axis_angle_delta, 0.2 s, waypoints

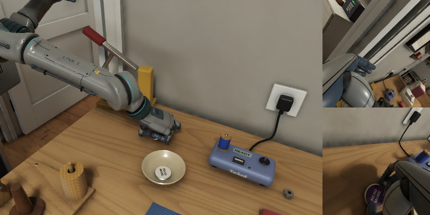R 735 -50 753, -8 17 -98, 95 31 -2, 25, tips 16 18 106, 16 79 105, 6 36 87, -8 31 78, -18 32 70. L 380 106 1106, 76 -63 -16, -62 -78 14, 93, tips 15 10 122, 21 -103 119, 4 -105 123, -13 -106 119, -28 -102 98. Camera 846 -583 1236, -16 80 -57, 97 23 5

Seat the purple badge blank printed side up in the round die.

right position: -0.1 0.0 0.1; rotation: 0.32 -0.93 -0.18 0.2; gripper: 2.7; thumb: 0.0 -0.2 0.1; index: 0.0 0.1 0.0; middle: 0.0 0.0 0.0; ring: 0.0 0.0 0.0; little: 0.1 0.0 -0.1
left position: 0.0 0.0 0.1
